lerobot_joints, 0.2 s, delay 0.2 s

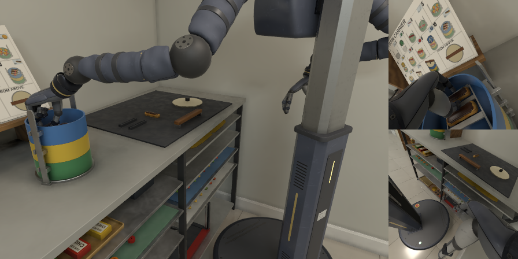R joints -52 30 1 130 49 -63 -34, 118 -201 879, -38 7 -92, 63 74 -21, 96, tips 15 -12 123, 21 106 124, 4 106 125, -13 107 122, -28 104 102. L joints -32 43 42 81 39 -36 18, 304 748 946, 14 15 -98, -67 -72 -21, 12, tips 16 -29 124, 16 -68 126, 7 -45 67, -10 -42 59, -22 -41 54. Torso joints 868. Base. Camera -576 800 1253, 77 -51 -39, -55 -84 0
{"right_j1.pos": -52.1, "right_j2.pos": 29.9, "right_j3.pos": 0.7, "right_j4.pos": 129.6, "right_j5.pos": 49.4, "right_j6.pos": -63.0, "right_j7.pos": -33.7, "right_grip.pos": 100, "right_thumb_x.pos": 15.0, "right_thumb_y.pos": -12.1, "right_thumb_z.pos": 123.1, "right_index_x.pos": 21.1, "right_index_y.pos": 105.7, "right_index_z.pos": 124.2, "right_middle_x.pos": 4.0, "right_middle_y.pos": 106.4, "right_middle_z.pos": 125.3, "right_ring_x.pos": -12.5, "right_ring_y.pos": 106.8, "right_ring_z.pos": 121.6, "right_little_x.pos": -28.2, "right_little_y.pos": 104.4, "right_little_z.pos": 102.2, "left_j1.pos": -32.2, "left_j2.pos": 43.0, "left_j3.pos": 41.6, "left_j4.pos": 80.6, "left_j5.pos": 38.7, "left_j6.pos": -35.6, "left_j7.pos": 18.1, "left_grip.pos": 13, "left_thumb_x.pos": 16.1, "left_thumb_y.pos": -28.8, "left_thumb_z.pos": 123.9, "left_index_x.pos": 15.9, "left_index_y.pos": -67.7, "left_index_z.pos": 125.8, "left_middle_x.pos": 6.6, "left_middle_y.pos": -44.6, "left_middle_z.pos": 66.9, "left_ring_x.pos": -9.9, "left_ring_y.pos": -41.8, "left_ring_z.pos": 59.2, "left_little_x.pos": -21.7, "left_little_y.pos": -40.8, "left_little_z.pos": 53.5, "t1.pos": 867.9, "forward.pos": 0.0, "left.pos": 0.0, "turn_left.pos": 0.0}

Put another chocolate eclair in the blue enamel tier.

{"right_j1.pos": -52.2, "right_j2.pos": 29.9, "right_j3.pos": 0.7, "right_j4.pos": 129.6, "right_j5.pos": 49.5, "right_j6.pos": -62.9, "right_j7.pos": -33.8, "right_grip.pos": 100, "right_thumb_x.pos": 14.9, "right_thumb_y.pos": -12.0, "right_thumb_z.pos": 123.1, "right_index_x.pos": 21.1, "right_index_y.pos": 105.6, "right_index_z.pos": 124.3, "right_middle_x.pos": 3.9, "right_middle_y.pos": 106.3, "right_middle_z.pos": 125.3, "right_ring_x.pos": -12.6, "right_ring_y.pos": 106.7, "right_ring_z.pos": 121.6, "right_little_x.pos": -28.2, "right_little_y.pos": 104.3, "right_little_z.pos": 102.2, "left_j1.pos": -34.2, "left_j2.pos": 43.4, "left_j3.pos": 44.7, "left_j4.pos": 84.8, "left_j5.pos": 38.6, "left_j6.pos": -39.5, "left_j7.pos": 19.6, "left_grip.pos": 18, "left_thumb_x.pos": 17.1, "left_thumb_y.pos": -23.8, "left_thumb_z.pos": 124.8, "left_index_x.pos": 15.9, "left_index_y.pos": -67.8, "left_index_z.pos": 125.8, "left_middle_x.pos": 6.6, "left_middle_y.pos": -44.6, "left_middle_z.pos": 66.8, "left_ring_x.pos": -10.1, "left_ring_y.pos": -41.2, "left_ring_z.pos": 59.1, "left_little_x.pos": -21.4, "left_little_y.pos": -40.8, "left_little_z.pos": 53.4, "t1.pos": 867.9, "forward.pos": 0.0, "left.pos": 0.2, "turn_left.pos": 0.0}
